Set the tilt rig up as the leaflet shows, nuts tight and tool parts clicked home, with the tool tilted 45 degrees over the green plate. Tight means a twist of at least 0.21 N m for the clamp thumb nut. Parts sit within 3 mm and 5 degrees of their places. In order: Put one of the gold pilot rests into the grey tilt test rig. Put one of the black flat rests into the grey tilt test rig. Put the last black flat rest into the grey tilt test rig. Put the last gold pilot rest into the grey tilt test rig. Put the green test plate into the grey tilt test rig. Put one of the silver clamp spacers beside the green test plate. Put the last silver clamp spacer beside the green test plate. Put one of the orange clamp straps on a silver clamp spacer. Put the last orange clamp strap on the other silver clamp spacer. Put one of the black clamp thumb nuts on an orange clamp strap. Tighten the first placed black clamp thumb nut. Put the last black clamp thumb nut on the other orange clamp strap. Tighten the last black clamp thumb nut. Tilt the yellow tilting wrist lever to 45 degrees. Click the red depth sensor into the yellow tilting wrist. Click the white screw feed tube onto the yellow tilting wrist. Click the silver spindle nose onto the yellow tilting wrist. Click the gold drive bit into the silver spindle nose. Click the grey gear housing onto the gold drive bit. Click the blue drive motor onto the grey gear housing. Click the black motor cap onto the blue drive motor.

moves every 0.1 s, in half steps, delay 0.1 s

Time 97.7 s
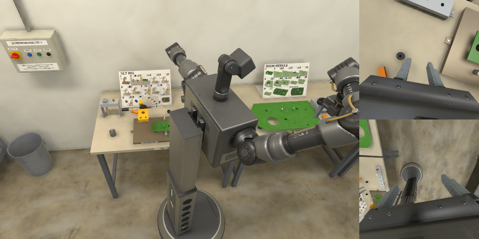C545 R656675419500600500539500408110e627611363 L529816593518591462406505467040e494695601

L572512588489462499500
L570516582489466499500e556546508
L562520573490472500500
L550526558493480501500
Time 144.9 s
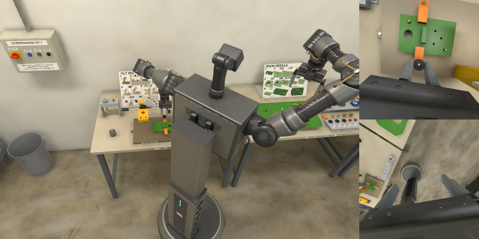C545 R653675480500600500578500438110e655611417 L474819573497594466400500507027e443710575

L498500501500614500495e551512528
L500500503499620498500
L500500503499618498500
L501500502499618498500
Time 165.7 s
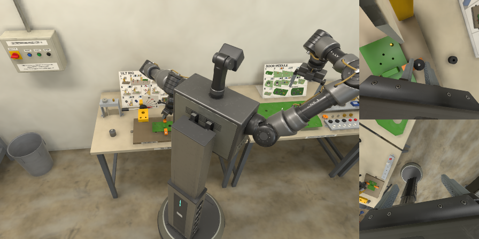C545 R653675480500600500578500438110e655611417 L474820574472594520556500583027e450714578

L503498500498546501509e478480495
L502498499497500500500
L502500499499452498500
L499502498498420501500
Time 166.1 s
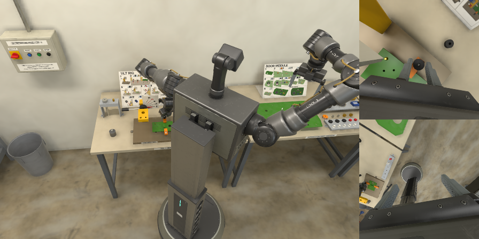C545 R653675480500600500578500438110e655611417 L475820574480594528581500558036e446710576

L499500498498398501500
L496498498498386501500
L496500498500382503500
L499500498500382503500
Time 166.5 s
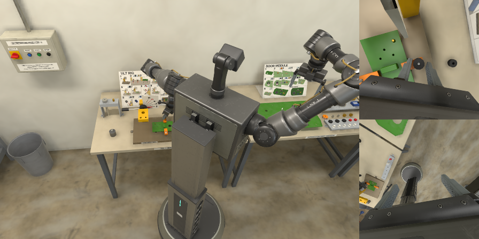C545 R654675480500600500578500438110e655611417 L474820574467594506517500599036e454713580

L500500497500384500500
L499498496500382500500
L500500497500382500500
L502500499500382500500
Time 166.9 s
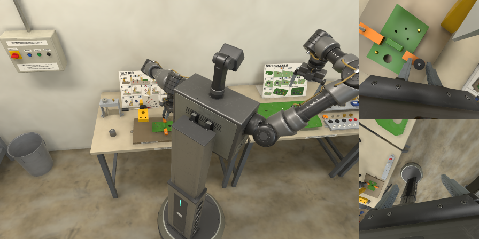C545 R654675481500600500578500438110e655611417 L474820573473594479437500578036e450712579

L502500499500382500500
L502500499500386500488
L500498500500418500500
L500498500499470498500
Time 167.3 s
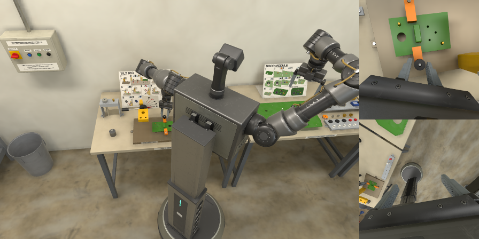C545 R653675481500600500578500438110e655611417 L475820573497594466400499506036e442710574

L500500500502528499500
L500500500502572499500
L500500500500594500500
L500500500500602500495
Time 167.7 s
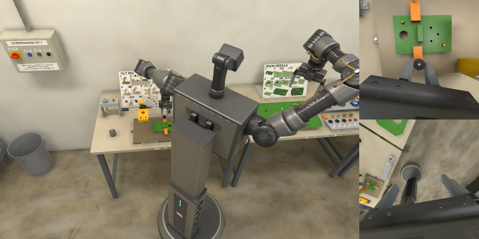C545 R654675480500600500578500438110e655611417 L474820573489594468405500531027e446712576

L500500500500604500500
L500500500500604500500e534506516
L500500500500602500500
L501500502500604500500
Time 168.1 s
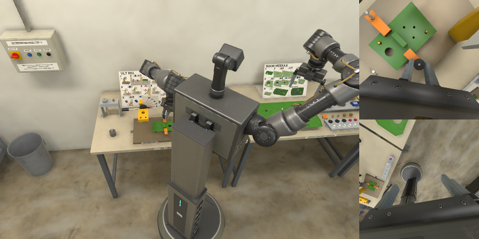C545 R653675480500600500578500438110e655611417 L474820574470594484451499587027e453713579

L501500502498602501500
L501500502498604501500
L501500502499602498500
L501500502499602498515
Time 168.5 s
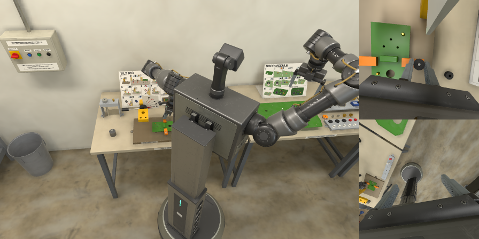C545 R653675480500600500578500438110e655611417 L474820574466594508522499597027e452714579

L501500502498570501509
L501500502498524501500
L500500500500470500500
L500500500500428500500e524502514
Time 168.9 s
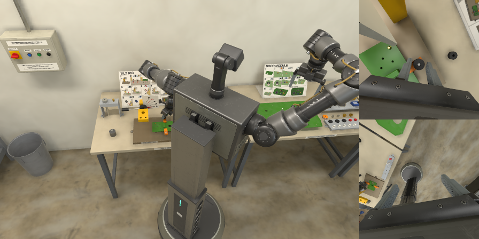C545 R653675480500600500578500438110e655611417 L474820574471594519555500583036e451714578

L500500497500404500500
L500500497500396500500
L497500497498396501500
L499500498498396501500
